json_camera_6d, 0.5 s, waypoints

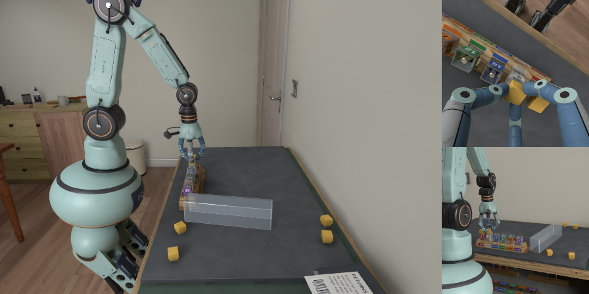R -112 44 1069, 2 93 38, -3 -38 93, 23, tips 0 -17 144, 17 10 145, -18 10 145. Base. Camera 529, -2 -93 -36
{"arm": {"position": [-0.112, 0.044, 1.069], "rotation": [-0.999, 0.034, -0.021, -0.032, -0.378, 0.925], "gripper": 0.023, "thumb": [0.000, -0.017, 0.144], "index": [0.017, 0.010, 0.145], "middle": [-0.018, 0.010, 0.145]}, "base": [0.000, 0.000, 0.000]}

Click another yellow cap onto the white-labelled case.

{"arm": {"position": [-0.112, 0.063, 1.077], "rotation": [-0.999, 0.034, -0.021, -0.032, -0.378, 0.925], "gripper": 0.006, "thumb": [0.000, 0.001, 0.134], "index": [-0.010, -0.003, 0.127], "middle": [0.010, -0.004, 0.127]}, "base": [0.000, 0.000, 0.000]}
